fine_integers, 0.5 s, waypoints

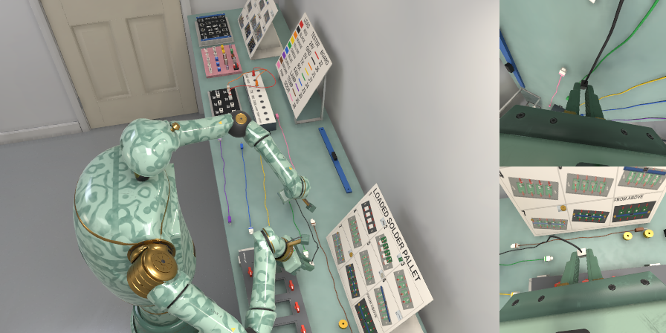R 502 -147 144, 63 -1 -78, 8 -99 8, 15. L 537 205 68, 8 55 -83, -95 -22 -23, 11. Base. Camera 241 -906 1448, 9 68 -73, 98 -18 -5
50174,-14746,14421,29125,1564,10253,1499,53695,20538,6792,-20889,15434,3784,1092,0,0,0

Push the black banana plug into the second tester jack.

50222,-13816,16192,29084,16,11519,0,51827,16815,11235,-25788,10835,-1611,0,2,2,0
